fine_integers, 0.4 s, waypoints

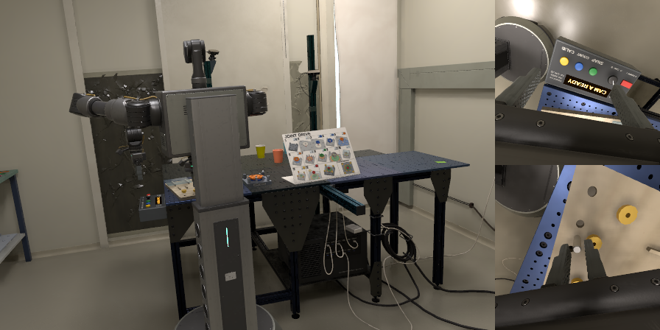R 379 -22 61, 0 0 -100, 81 58 0, 21. L 413 265 148, 0 0 -100, 100 0 0, 102. Base. Camera -1632 426 574, 92 -34 -20, -36 -93 -7
37873,-2213,6085,-14333,-27899,9,2100,41263,26488,14809,-22216,-22210,4,10153,0,0,0

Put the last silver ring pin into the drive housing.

37863,-2197,6080,-14353,-27936,-106,98,41254,26503,14806,-22216,-22211,5,10153,-20,-1,0
